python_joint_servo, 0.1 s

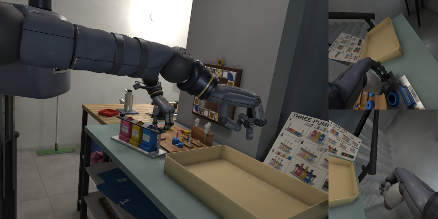R joints 94 62 -97 96 41 -40 61, 688 -330 296, 43 1 -90, 90 0 43, 0, tips 21 44 80, 18 47 124, 6 44 75, -10 40 66, -22 39 60. L joints 99 60 -124 119 55 -34 42, 484 197 127, 0 0 -100, -81 58 0, 18, tips 29 -31 122, 23 -67 125, 4 -60 123, -10 -41 56, -22 -41 51. Torso joints 786. Base. Camera 509 -893 456, -2 98 -22, 99 5 12
right.servo_j([1.646, 1.078, -1.699, 1.683, 0.721, -0.705, 1.059])
right.gripper.move(0.000)
right.move_thumb(0.021, 0.044, 0.080)
right.move_index(0.018, 0.047, 0.124)
right.move_middle(0.006, 0.044, 0.075)
right.move_ring(-0.010, 0.040, 0.066)
right.move_little(-0.022, 0.039, 0.060)
left.servo_j([1.733, 1.042, -2.160, 2.079, 0.956, -0.594, 0.738])
left.gripper.move(0.018)
left.move_thumb(0.029, -0.031, 0.122)
left.move_index(0.023, -0.067, 0.125)
left.move_middle(0.004, -0.060, 0.123)
left.move_ring(-0.010, -0.041, 0.056)
left.move_little(-0.022, -0.041, 0.051)
torso.move(0.786)
base.move(0.000, 0.000, 0.000)

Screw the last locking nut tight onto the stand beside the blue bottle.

right.servo_j([1.631, 1.078, -1.688, 1.684, 0.711, -0.706, 1.063])
right.move_index(0.018, 0.048, 0.125)
right.move_little(-0.023, 0.038, 0.060)
left.servo_j([1.603, 1.054, -2.014, 2.123, 0.802, -0.756, 0.971])
left.gripper.move(0.022)
left.move_thumb(0.028, -0.028, 0.123)
left.move_index(0.023, -0.067, 0.124)
left.move_middle(0.005, -0.063, 0.124)
left.move_ring(-0.009, -0.042, 0.057)
left.move_little(-0.021, -0.041, 0.051)
torso.move(0.789)
